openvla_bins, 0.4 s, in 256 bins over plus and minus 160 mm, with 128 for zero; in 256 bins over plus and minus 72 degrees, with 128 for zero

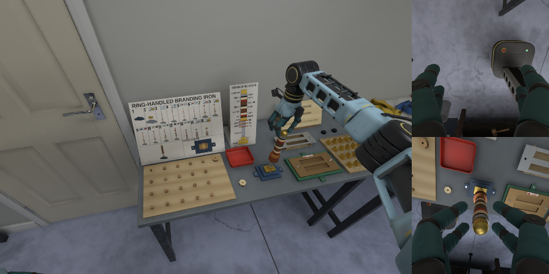R 284 -32 708, 0 71 71, 90 -30 30, 35, tips 19 -26 131, 19 26 131, -19 26 131, -19 -26 131. L -403 337 389, 0 71 71, 98 -15 15, 112, tips 19 66 131, 19 -66 131, -19 -66 131, -19 66 131. Base. Head -12 45. Camera 1523, 0 -71 -71

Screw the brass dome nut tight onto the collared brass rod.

122 135 121 128 71 71 81 128 128 128 128 128 128 128 128 128 128 128 128 128 128 128 128 128 128 255 128 128 128 128 128 128 128 128 128 128 128 128 128 128 128 128 128
